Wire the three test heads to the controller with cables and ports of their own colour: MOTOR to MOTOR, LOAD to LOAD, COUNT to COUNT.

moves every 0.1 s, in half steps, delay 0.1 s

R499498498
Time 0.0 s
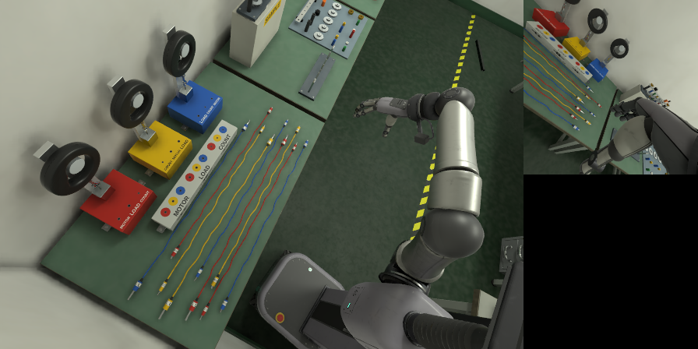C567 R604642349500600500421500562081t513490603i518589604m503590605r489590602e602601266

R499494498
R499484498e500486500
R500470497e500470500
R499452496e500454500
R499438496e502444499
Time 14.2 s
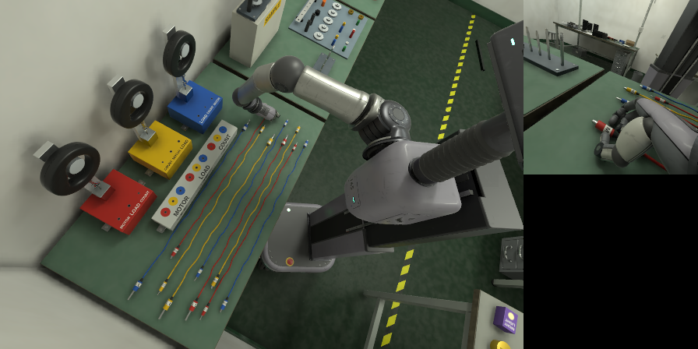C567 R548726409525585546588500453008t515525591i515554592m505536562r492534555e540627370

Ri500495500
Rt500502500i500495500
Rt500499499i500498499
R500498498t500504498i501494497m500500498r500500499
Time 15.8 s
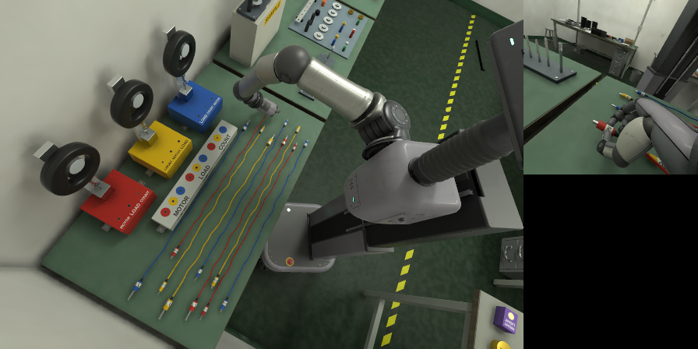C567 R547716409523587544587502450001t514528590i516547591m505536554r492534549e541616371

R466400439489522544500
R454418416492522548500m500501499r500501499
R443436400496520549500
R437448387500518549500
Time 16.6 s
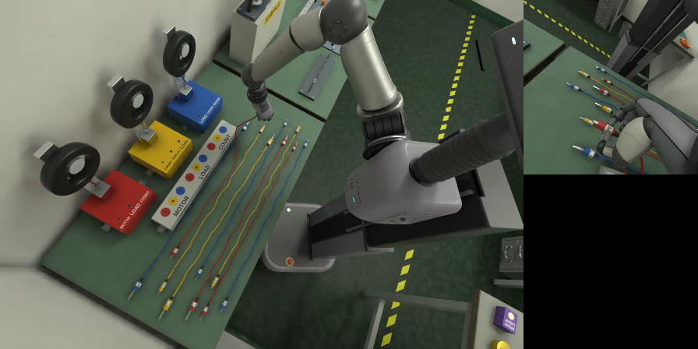C567 R531694384486592538565537434002t514528590i516547591m505538552r492536547e557583368

R417478376499514553500e506470448
R412486375495512554500e498482452
R407494378492510552500
R403502378490508552500
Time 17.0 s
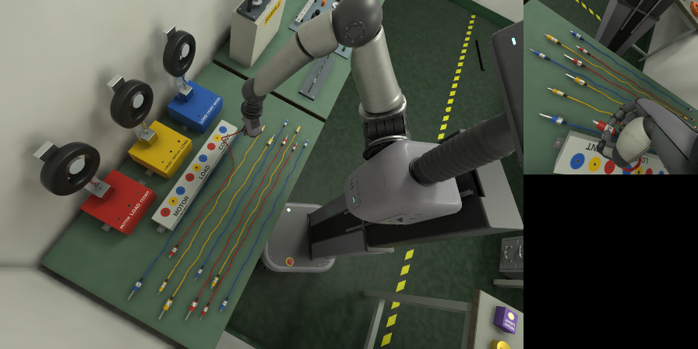C567 R517690365465585540547553430002t514528590i516547591m505538552r492536547e559578359

R401506381488506551500
R403508380486508551500
R405506382484508551500
R410506383484510551500
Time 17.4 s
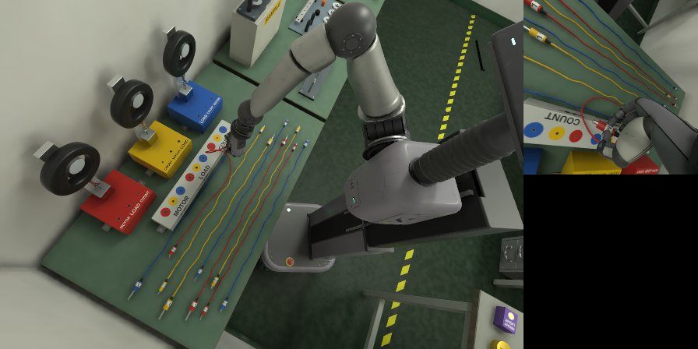C567 R502690346445574538529559425002t514528590i516547591m505538552r492536547e555580354

R412504385482512552500
R417502388480514550500
R417500390475514547500e458552477
R418496394471514543500e458560491
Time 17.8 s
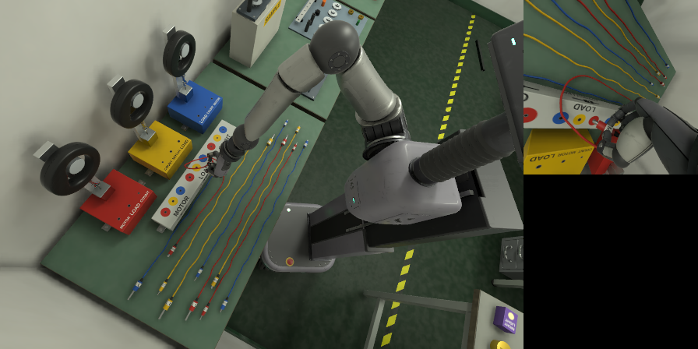C567 R487691329429560536508558419002t514528590i516547591m505538552r492536547e548585347

R419490402463512536500
R421484414459510531500
R427478429453506522500
R434474442450504514500
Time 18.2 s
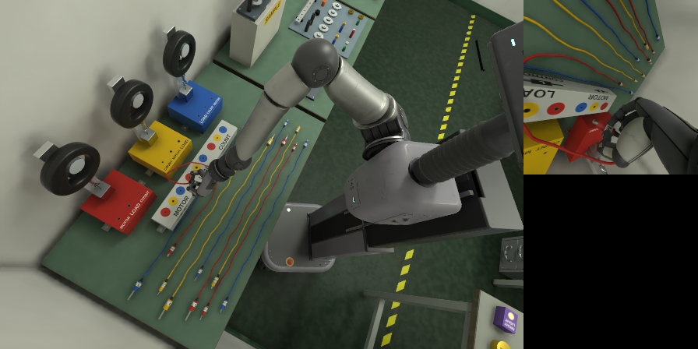C567 R474689313420551532491543410002t514528590i516547591m505538552r492536547e542594347

R437470452447502511500
R440472455447502511500
R442476453454504514500
R445484452464508518500
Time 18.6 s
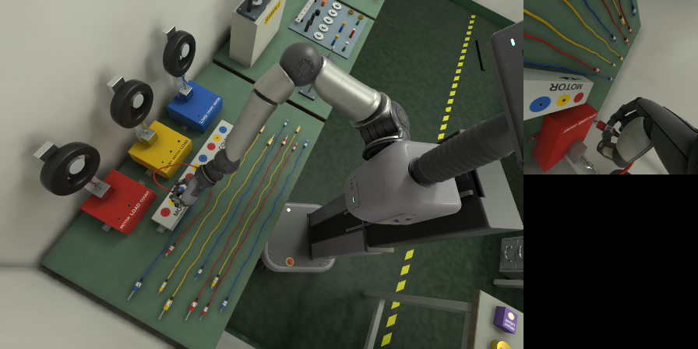C567 R464685304417552519487516402002t514528590i516547591m505538552r492536547e539605357

R458490456476508516500
R472496466486508514500
R486496478
Re496518499
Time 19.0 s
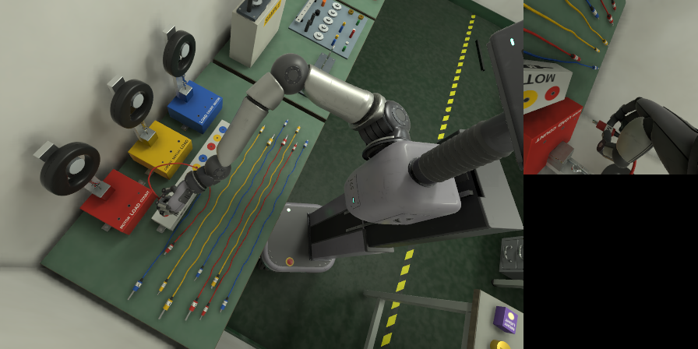C567 R457683297414548515483499402002t514528590i516547591m505538552r492536547e537615358

hold
hold
hold
hold
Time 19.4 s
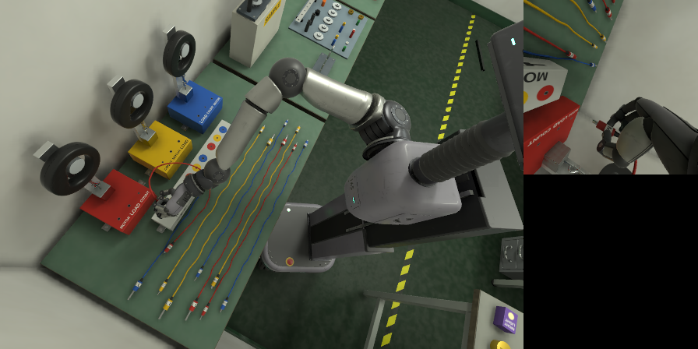C567 R456683296413546515481497402002t514528590i516547591m505538552r492536547e536617358

R502498498
hold
hold
hold
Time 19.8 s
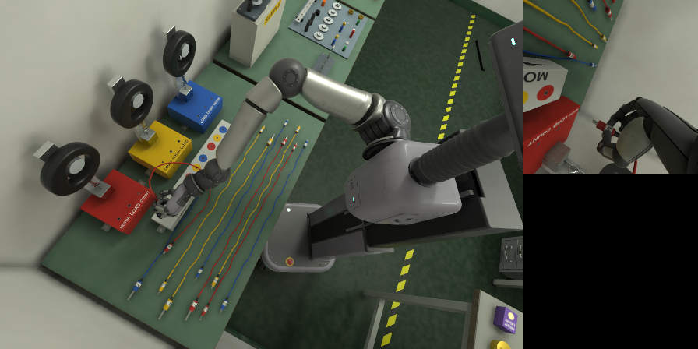C567 R456683296413546515482497402002t514528590i516547591m505538552r492536547e536617358

hold
R502518498498500502500
R502536498
R502556500496500503500
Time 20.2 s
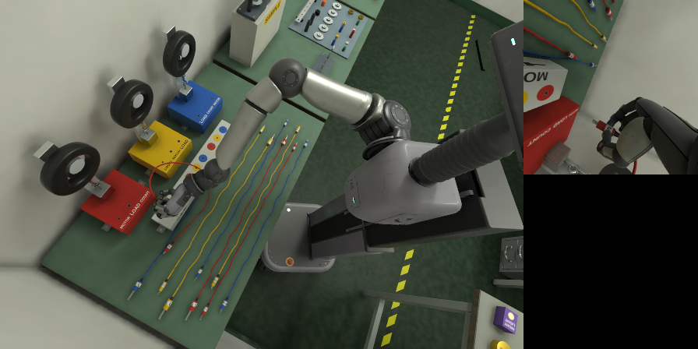C567 R456684296413546515482497402002t514528590i516547591m505538552r492536547e536618358

R502566500
R502572500496498503500
R502572500
R502564498
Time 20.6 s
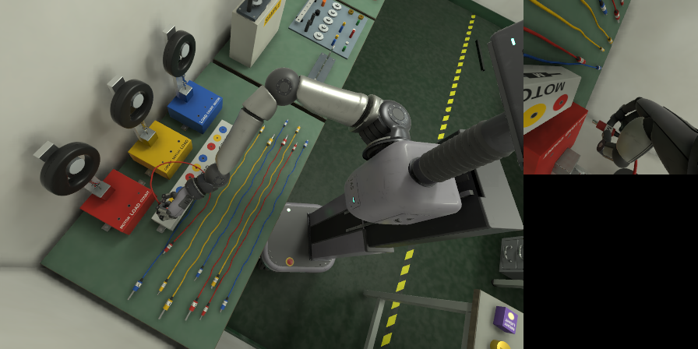C567 R455693296412545514482495402002t514528590i516547591m505538552r492536547e535626358

R502554498498500502500
R504542497
R504532499500500502500
R502520500
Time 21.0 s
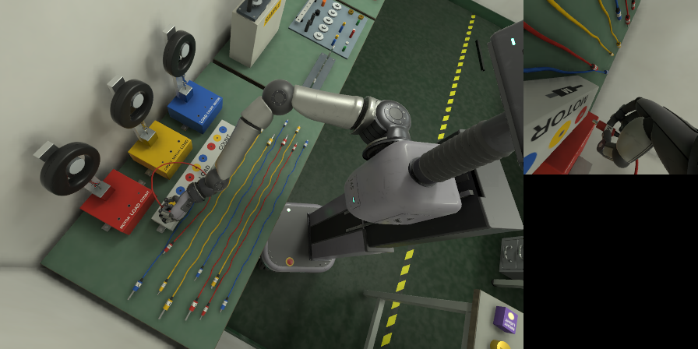C567 R455702296412545513482494402002t514528590i516547591m505538552r492536547e535635356

R502510500
hold
hold
hold
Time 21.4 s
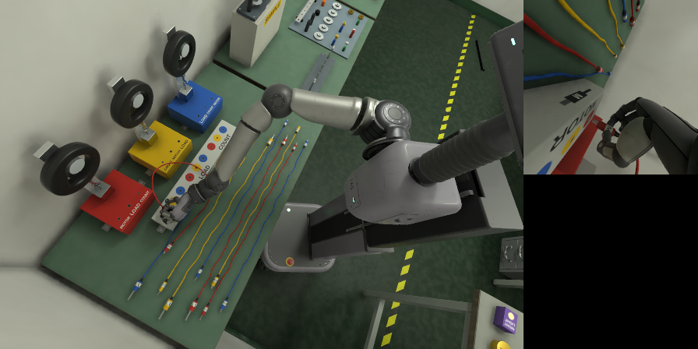C567 R456705296411544513482494402002t514528590i516547591m505538552r492536547e535637356

R502504498
R502508498502502500500
R502512498
R502512500e502514500
R502512500
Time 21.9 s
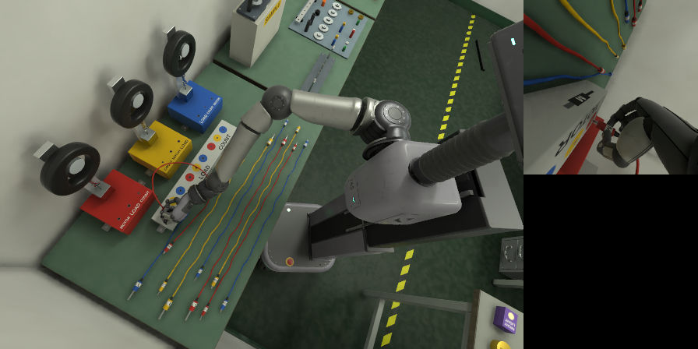C567 R456706296411544514482495402002t514528590i516547591m505538552r492536547e535637355

R502512502
hold
R502510500
R502508500
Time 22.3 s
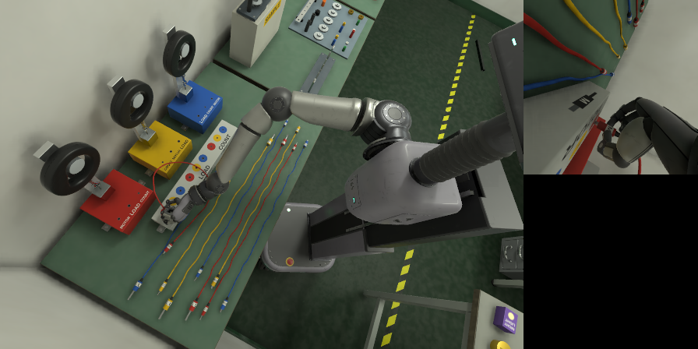C567 R456707296411544514482495402002t513528590i516547591m505538552r492536547e535639355

hold
hold
R500512502
R501518504t502514493i503486491m500499501
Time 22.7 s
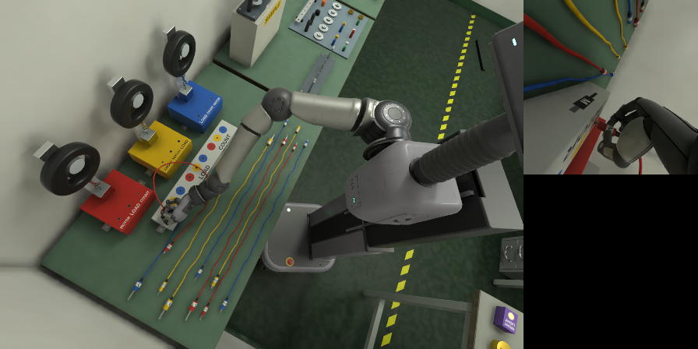C567 R456708296411544514481495402002t513528590i516547591m505538552r492536547e535640355

R501524506t504521487i505479484
R501528508t504522486i505478482m500500501
R502530510t505522486r500501500
R502534510
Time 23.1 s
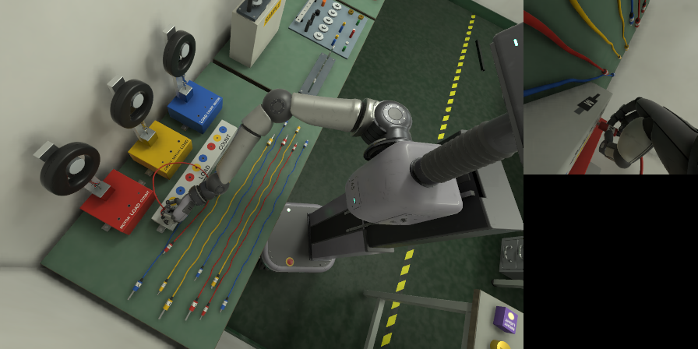C567 R456709296411543514482494402000t511530589i515548592m505538553r492536547e536641355

R502532510m500500499
R501528508
R503510504
R502500500
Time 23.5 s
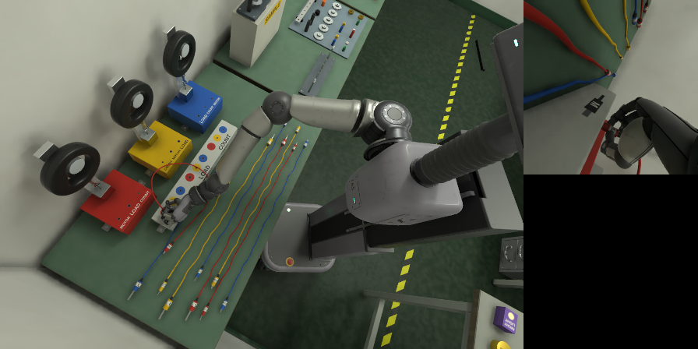C567 R455710296411543514481494402000t510530589i515548592m505538553r492536547e536642355

R502498500
hold
hold
hold
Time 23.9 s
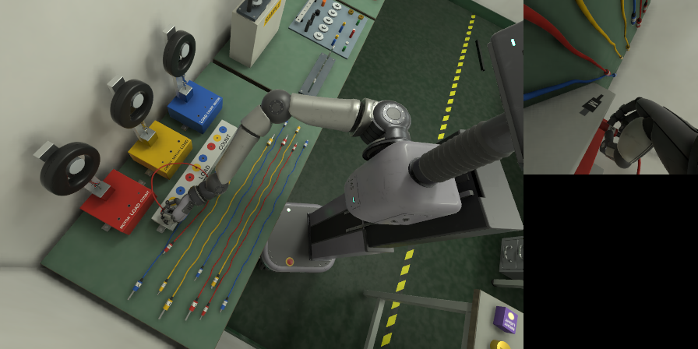C567 R455710296412544514481495402000t511530589i516548592m505538553r492536547e536641355

R504500501
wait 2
R502498500t505517490i504482487
Rt501506497i501493496
R502496500t500499500i500501500
R504492499t500498500i500502500
R512482498500500500500t500497500i500503500
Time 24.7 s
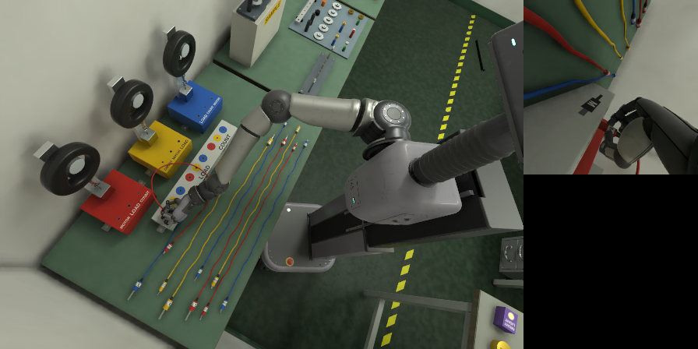C567 R455710296412544514482495402002t511529590i515548592m505538553r492536547e535641355

R521468494t500496500i500503500
R533450492t501494500i499508499m500499504r500498503
R542436495t502496501i499506499m500500505r500499504e503440530
R557428511505496491500t502498501i499503500m500500506r500499504
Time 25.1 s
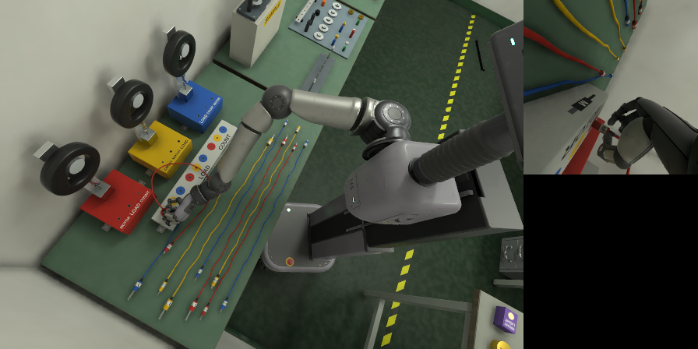C567 R458706296412544514482495402008t511524590i515553592m505537553r492536548e535637356

R572430531511490482500t502500501m500500505r500499505
R584444553518484473500i500499500m500500504
R589464570523480468500t501500500m500500503r500499503
R590478580524478464500
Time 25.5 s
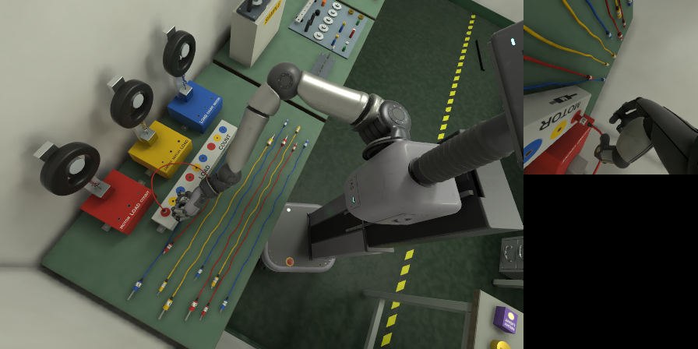C567 R467696299414550513485500401012t514523591i514557592m505537560r492534554e537622363

R589486585526478461500
R589490585526478459500
R589492585528478459500
R589492585528476459500
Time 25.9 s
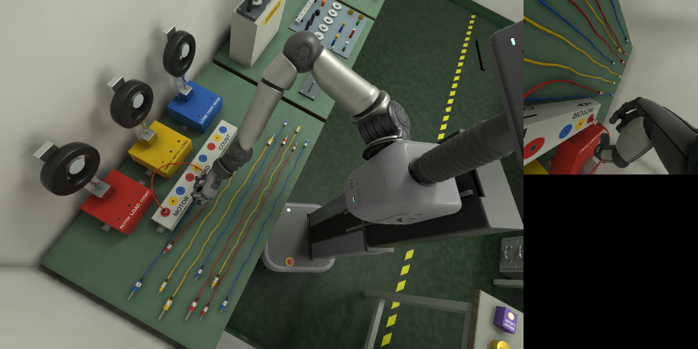C567 R481694311424564511499515401012t514523591i514556592m505537562r492534555e544607371

R591492586526476459500
R594494588525476457500
R596498588525478457500
R600500589525478457500
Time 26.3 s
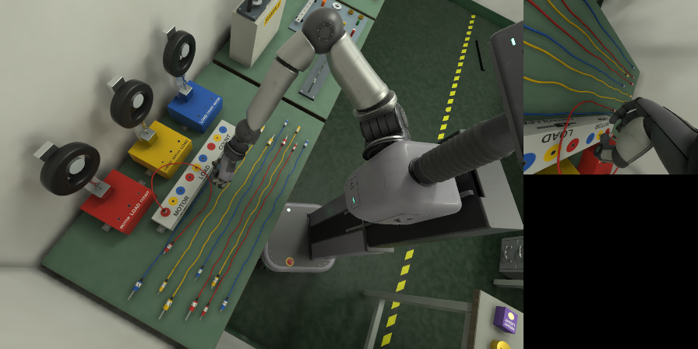C567 R495693324437577511516526405012t514523591i514556592m505537562r492534555e552595374

R604502588523478458500e541452501
R608504588523476456500e537458502
R610504587521476456500e532464499
R614508589521478456500e528472499
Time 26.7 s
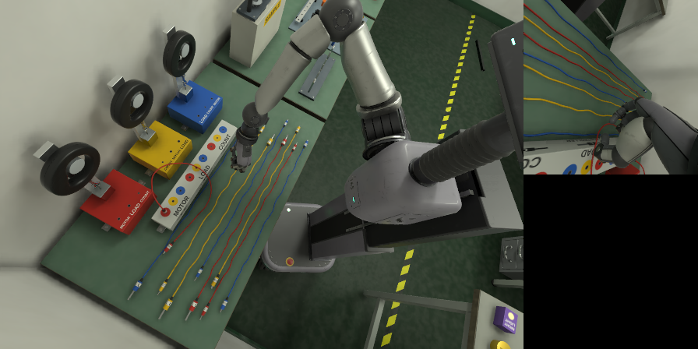C567 R511694338454587515533532411012t514523591i514556592m505537562r492534555e559588376

R618510588521478456500
R622512589519478454500
R622514587519478454500
R624516587517480455500
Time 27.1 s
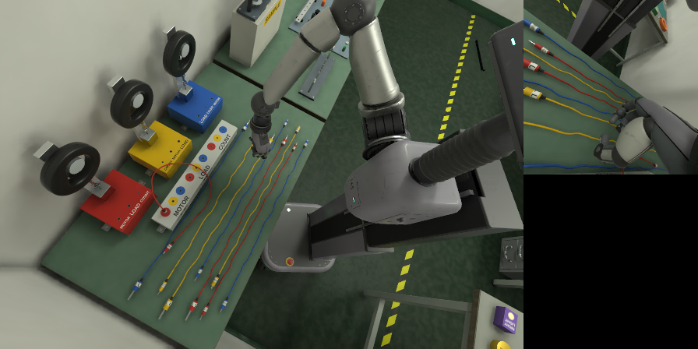C567 R530695352472594519551531420012t514523591i514556592m505537562r492534555e563584376

R624518585517480457500
R626518585517480457500
R624520585517480457500
R621524581517478455500
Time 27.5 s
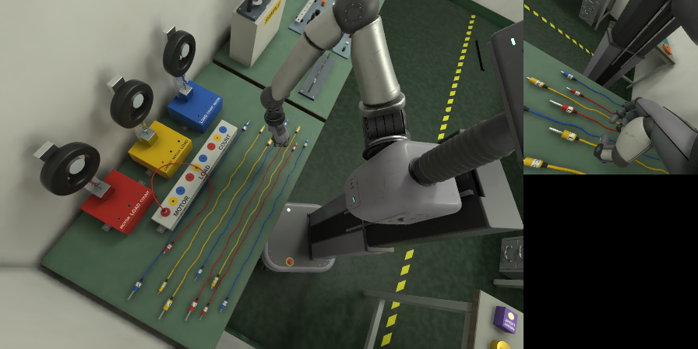C567 R549698365492596525565524428012t514523591i514556592m505537562r492534555e564584377

R614530576517478455500
R596546565517478455500e430560479
R574560553519478456500
R546572535518478461500
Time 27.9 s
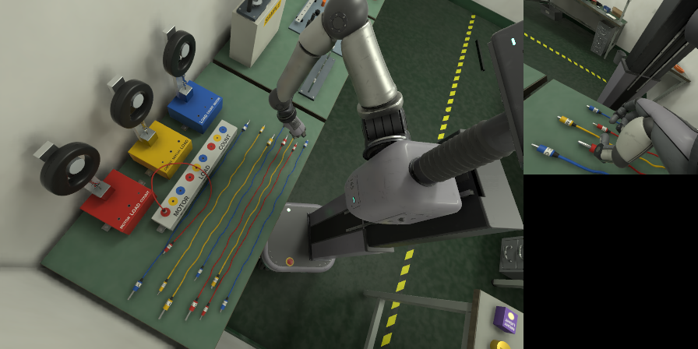C567 R567703377511594533578513438012t514523591i514556592m505537562r492534555e558588375

R526574522517480467500
R512562510512486476500
R507546503507490483500
R504526499505494491500
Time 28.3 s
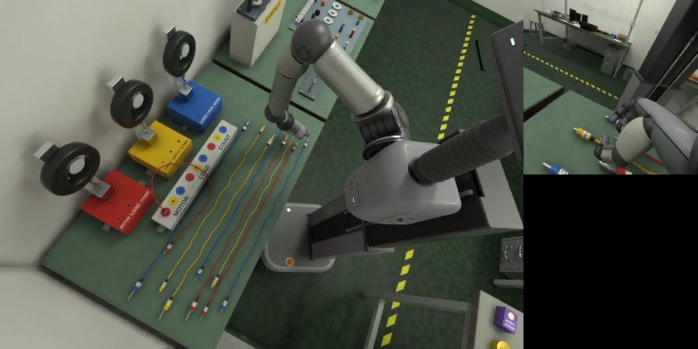C567 R574714383525587543585502448012t514523591i514556592m505537562r492534555e545603370

hold
hold
hold
hold
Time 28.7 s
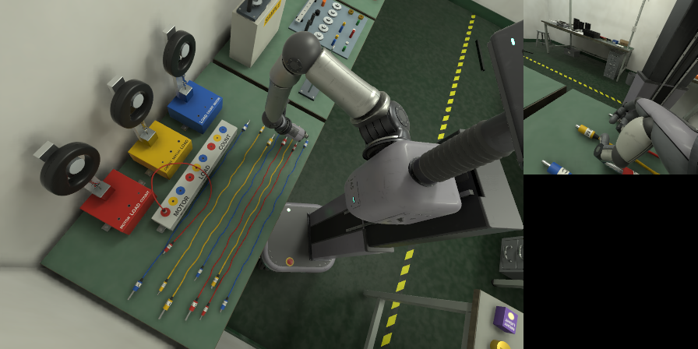C567 R574717383527585545586500450012t514523591i514556592m505537562r492534555e542608369

R508514511500494500500
R516528524500488500500
R519538529502486500500
R519540527502488500500
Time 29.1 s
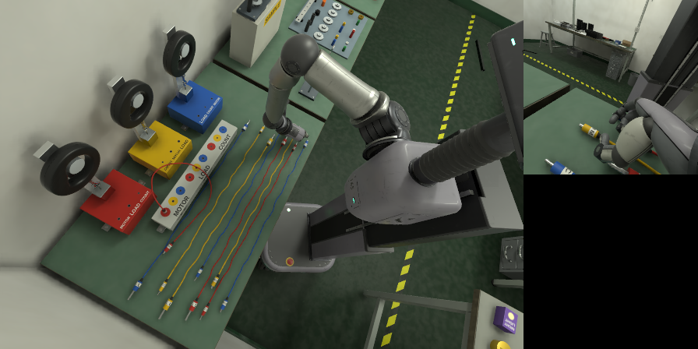C567 R575720385525585546588499453012t514523591i514556592m505537562r492534555e542610369

R513536520
R511530514
R505520507500498502500
hold
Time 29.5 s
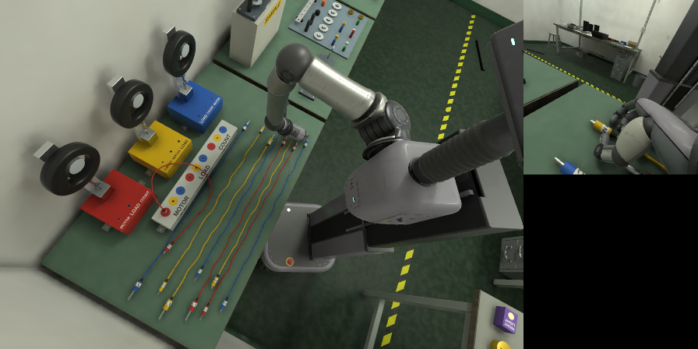C567 R577725388524584548590500456012t514523591i514556592m505537562r492534555e540616369

hold
hold
Ri500501500
hold
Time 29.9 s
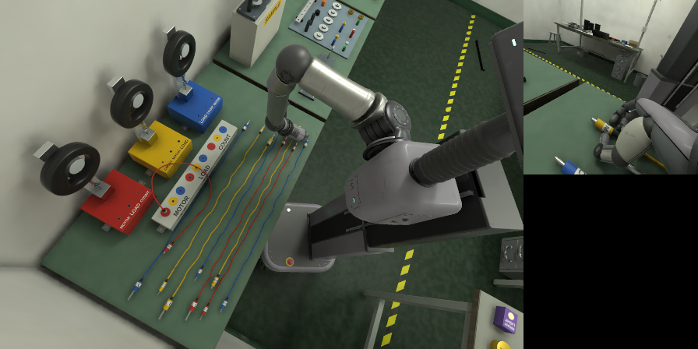C567 R577726389523585548590500457012t515522590i515556591m505537562r492534555e540617369

R502504500
Rt499500501i499501501
Rt500503501i500498501
R502502500t499504501i500496501
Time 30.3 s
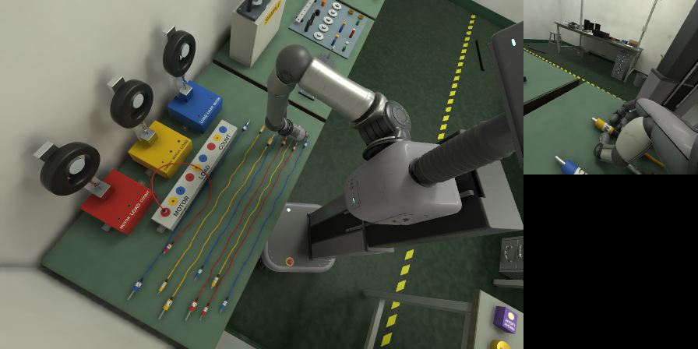C567 R577726389523585548590500457011t515523590i515556591m505537562r492534555e540617369

Ri500496501
Rt499503500i500496500
Rt499503500i500495500
hold
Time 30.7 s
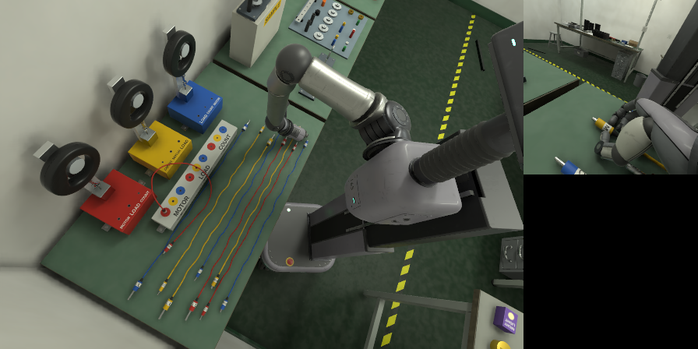C567 R577726389523585548590500457006t515526590i515552591m505537562r492534555e540617369

Rt499497500i500496500
Rt499497500i500496500
Rt499500500i500499500
Rt500505498i501497498m500500498r500500498
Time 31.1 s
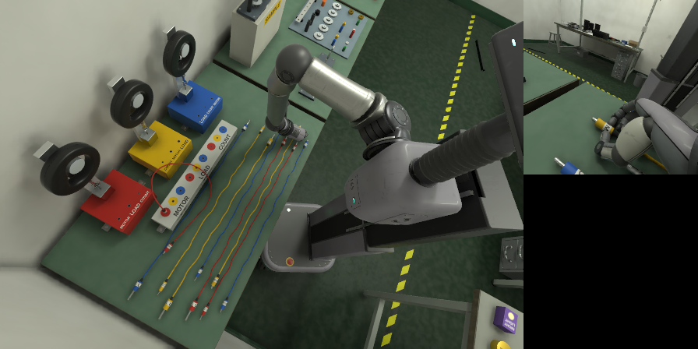C567 R578726389523585548590500457005t515525590i515548591m506537562r492534555e540617369

Rt500509497i501494496m500500497
Rt500509497i501493497r500500497
Ri501493497m500500497
R502498498r500500498
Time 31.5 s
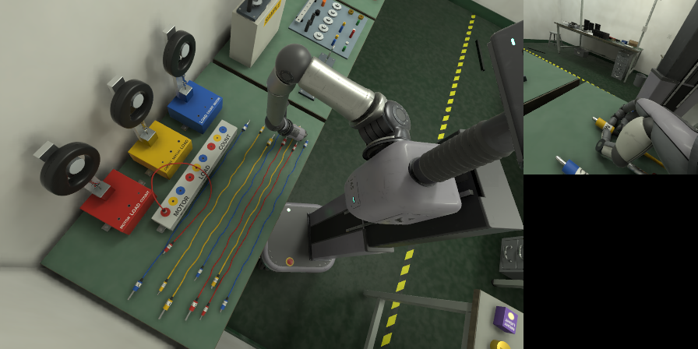C567 R577726389523585548590500457002t516528589i516547590m506537559r492534553e540617369

R502480498t500508497i501493497m500500497r500500498
R500456498498502502500r500500498
R495424495495506509500t500507497i501494497m500500498r500500498
R488402490491512518500t501504499i501496499m500500498r500500498
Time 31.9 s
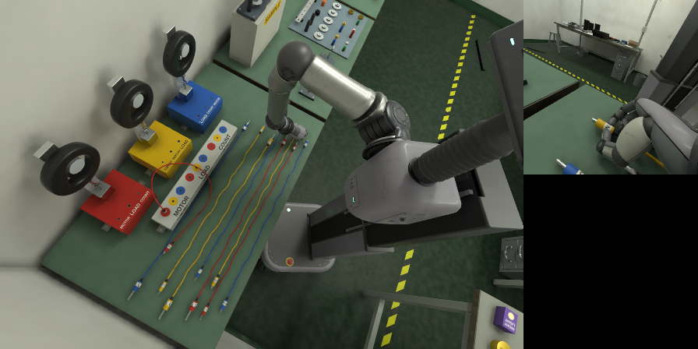C567 R577723389522585548590501457002t515528590i516547591m506537556r492534550e541615369

R479392481486518529500t500503499i500497499m500500498r500501498
R467390471486522537500i501496498
R450402456487526543500t500505498i501495497m500501499r500501499
R431418440491526546500t501506498i501494497r500501499
